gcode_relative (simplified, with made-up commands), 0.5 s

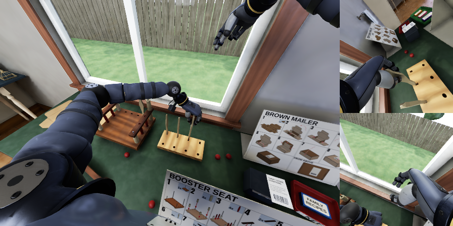R 646 72 551, -1 39 -92, 99 11 3, 26, tips 15 26 124, 24 67 125, 6 67 125, -10 40 66, -21 39 60. L 543 89 192, 2 -6 -100, -17 98 -6, 1, tips 16 -39 124, 22 -56 125, 7 -55 126, -9 -41 58, -21 -40 53. Base. Head 24 46. Camera 124 34 680, 64 29 -71, 41 -91 0

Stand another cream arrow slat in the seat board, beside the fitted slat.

T2 G91 G1 X61.7 Y42.5 Z48.2 A0.3 B0.2 C17.0 S0.0
T2 M100 (thumb) -1.2 0.5 1.5
T2 M100 (ring) -0.6 -2.5 -1.7
T2 M100 (little) -0.6 -1.7 -1.7
